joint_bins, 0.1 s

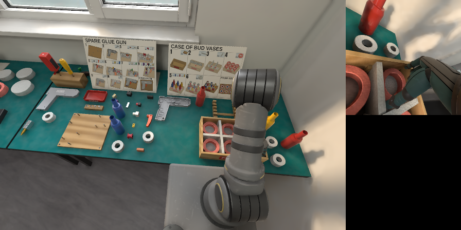R joints -6 40 -28 120 -22 45 134, 304 -199 68, -2 1 -100, -72 -69 1, 61, tips 13 -11 103, 13 89 104, 5 37 62. Torso joints 532. Base. Head 4 57. Camera 9 164 770, 54 4 -84, 7 -100 0

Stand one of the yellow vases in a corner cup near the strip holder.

126 120 126 129 126 134 126 194 128 128 128 128 128 128 128 128 128 128 128 128 128 128 128
